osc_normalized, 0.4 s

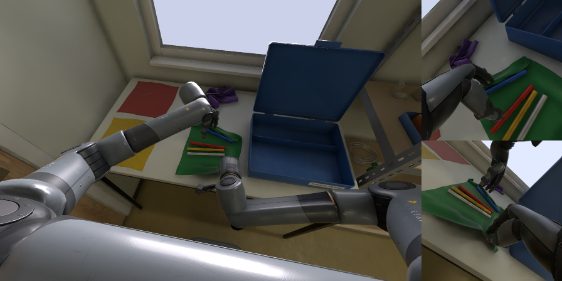R 412 8 834, 17 1 -99, 98 3 17, 0, tips 15 42 123, 24 49 124, 6 50 126, -13 47 121. L 585 103 857, -29 0 -96, -92 28 28, 70, tips 17 -3 124, 28 -90 125, 6 -90 125, -16 -90 121. Base. Head 10 56. Camera 120 13 1476, 55 10 -83, 17 -99 0

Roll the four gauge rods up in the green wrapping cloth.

[0.000, 0.000, 0.000, 0.000, 0.000, 0.000, 1.00, 0.000, 0.000, 0.000, 0.000, 0.000, 0.000, 0.000, 0.000, 0.000, 0.000, 0.000, 0.000, 0.080, -0.001, -0.088, 0.000, 0.002, 0.015, -0.46, 0.000, 0.000, 0.000, 0.000, 0.000, 0.000, 0.000, 0.000, 0.000, 0.000, 0.000, 0.000, 0.000, 0.000, 0.000, 0.000, 0.000]
